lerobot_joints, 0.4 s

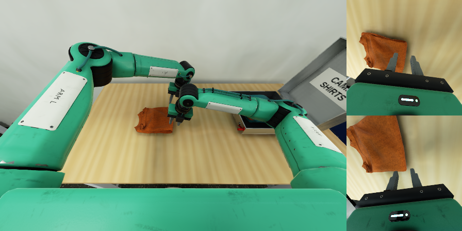R joints 71 28 -79 115 71 -84 85, 496 -8 85, 9 25 -96, -1 -97 -25, 34. L joints 99 1 -116 68 -76 85 63, 644 -4 88, -6 26 -96, 0 -97 -26, 36. Torso joints 594. Base. Head 0 50. Camera 133 -1 580, 64 0 -77, 0 -100 0
{"right_j1.pos": 71.1, "right_j2.pos": 28.1, "right_j3.pos": -79.2, "right_j4.pos": 114.6, "right_j5.pos": 71.5, "right_j6.pos": -83.5, "right_j7.pos": 85.0, "right_grip.pos": 31, "left_j1.pos": 99.2, "left_j2.pos": 1.4, "left_j3.pos": -115.7, "left_j4.pos": 68.4, "left_j5.pos": -75.6, "left_j6.pos": 85.1, "left_j7.pos": 62.9, "left_grip.pos": 33, "t1.pos": 593.9, "forward.pos": 0.0, "left.pos": 0.0, "turn_left.pos": 0.0, "pan.pos": 0.1, "tilt.pos": 50.1}

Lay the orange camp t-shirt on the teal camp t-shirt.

{"right_j1.pos": 70.8, "right_j2.pos": 27.6, "right_j3.pos": -80.3, "right_j4.pos": 113.8, "right_j5.pos": 70.7, "right_j6.pos": -82.5, "right_j7.pos": 84.9, "right_grip.pos": 31, "left_j1.pos": 99.0, "left_j2.pos": 1.3, "left_j3.pos": -117.0, "left_j4.pos": 68.4, "left_j5.pos": -75.2, "left_j6.pos": 83.8, "left_j7.pos": 62.7, "left_grip.pos": 33, "t1.pos": 594.4, "forward.pos": 0.0, "left.pos": 0.1, "turn_left.pos": 0.0, "pan.pos": 0.1, "tilt.pos": 50.1}
